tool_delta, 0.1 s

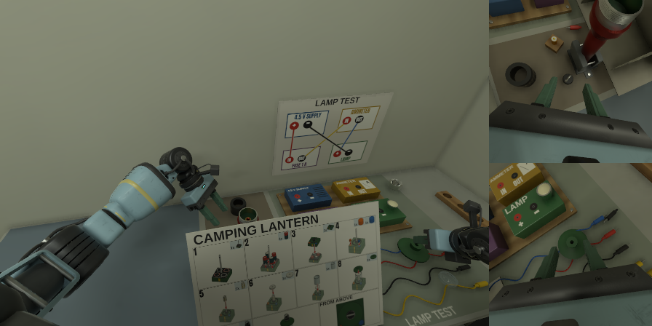R 515 545 385, 11 80 59, 98 -1 -18, 48. L -77 532 471, 55 81 -20, -35 0 -94, 50. Base. Camera 627, 0 58 81, 100 0 0

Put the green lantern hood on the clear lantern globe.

R500500500 L497499523500500500500 B500500500
